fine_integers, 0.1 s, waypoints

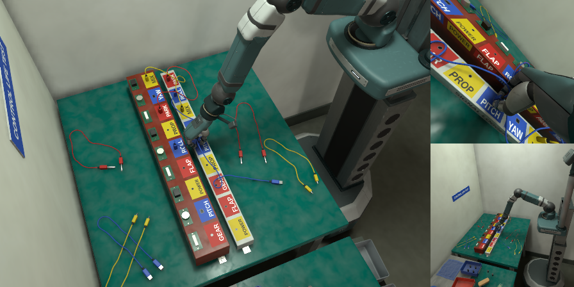R 634 -11 55, -8 -4 -100, 100 2 -9, 2, tips 16 35 124, 16 60 125, 7 44 67. Base. Camera 879 729 1226, -21 -51 -83, -92 38 0
63433,-1107,5541,-21711,-22255,1419,233,1629,3487,12355,1574,6016,12490,675,4423,6692,0,0,0

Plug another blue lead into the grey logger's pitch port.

63415,-1111,5449,-21674,-22362,1461,1388,1486,2552,12453,1442,6776,12591,671,4336,6983,13,0,10
